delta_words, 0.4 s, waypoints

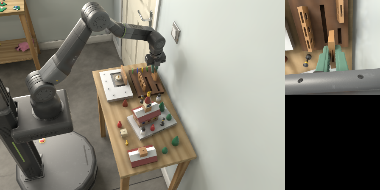R 153 1115 1114, 6 100 2, 96 -6 29, 10. Base. Camera 1273, 6 77 64, 100 -7 0

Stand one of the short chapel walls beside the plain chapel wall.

R left 95 up 15 away 30 tipaway 1 cw 22 tipleft 1 close 4 B500500500
